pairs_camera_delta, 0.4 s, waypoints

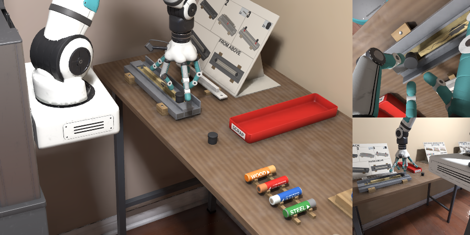R 12 -106 1840, -2 86 51, 87 -24 43, 45, tips 0 -31 147, 113 -37 129, 18 25 146, -18 25 146, -109 -35 132. Camera 1812, 2 -86 -51

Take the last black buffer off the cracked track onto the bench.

position x=+0 y=+36 z=+21 rotation rx=+0.2 ry=-0.1 rz=+0.1 grip=+1 thumb thumb_x=+0 thumb_y=+1 thumb_z=-1 index index_x=+0 index_y=+0 index_z=+0 middle middle_x=+0 middle_y=-1 middle_z=+0 ring ring_x=+0 ring_y=-1 ring_z=+0 little little_x=-4 little_y=-1 little_z=-4
